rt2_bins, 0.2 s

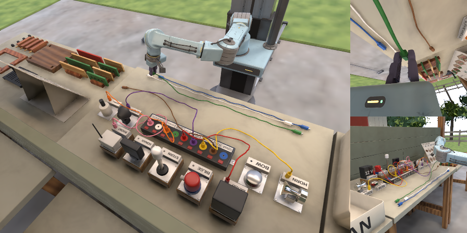R 617 -269 113, 12 -21 -97, 96 -21 16, 15. Camera 1246 317 768, -51 -38 -77, -51 86 -9

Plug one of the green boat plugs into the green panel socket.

0 150 158 141 157 110 106 254
